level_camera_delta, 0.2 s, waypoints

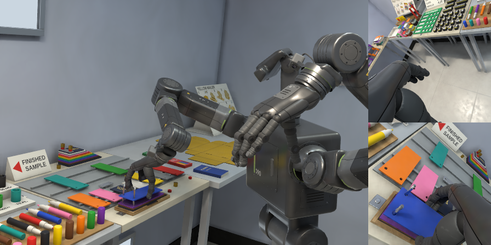R -92 509 1395, 0 100 1, -87 0 50, 53, tips 15 12 124, 24 81 125, 6 81 125, -10 43 56, -22 42 51. L 169 202 792, 0 100 0, 95 0 31, 96, tips 15 12 123, 21 -106 124, 4 -106 125, -13 -107 122, -28 -104 102. Base. Camera 556, 2 19 98, 100 -10 0

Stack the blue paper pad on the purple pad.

R500511500500500500486t500501500i500500500m500500500r500500500l500500500 L500500500500500500500
